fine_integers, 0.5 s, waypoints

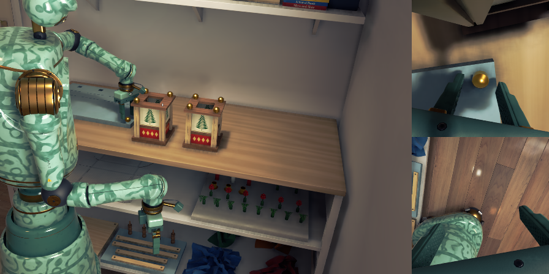R 371 -297 681, 0 0 -100, 0 -100 0, 110. L 378 359 837, 1 -1 -100, -80 -60 0, 48. Base. Camera 180 -1328 1625, 29 84 -47, 95 -29 6
37053,-29681,68056,-31412,-1,5,11000,37757,35939,83652,28060,-14021,175,4809,0,0,0

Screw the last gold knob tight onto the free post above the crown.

37058,-29678,68053,-31412,-1,0,11000,37717,35930,81761,28083,-13894,183,4809,-5,0,2
